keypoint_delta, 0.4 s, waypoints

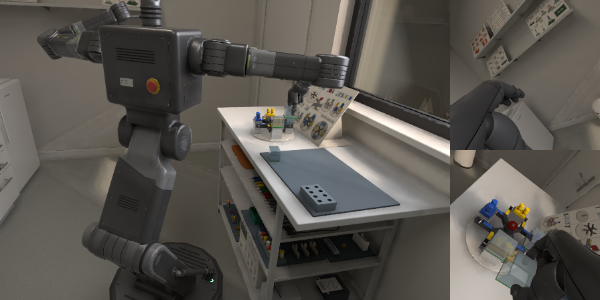R 315 367 1274, 0 100 0, -7 0 100, 21, tips 16 22 124, 15 71 125, 7 45 63, -10 42 56, -22 42 51. L -530 94 1545, -30 82 49, 43 57 -70, 96, tips 15 12 123, 21 -106 124, 4 -106 125, -13 -107 122, -28 -104 102. Base. Camera 1367, 2 41 91, 100 -4 0

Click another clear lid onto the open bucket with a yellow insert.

R462501654499500516501500486t502525493i504476492m500500500r500500500l501499501 L500501501 B500500500
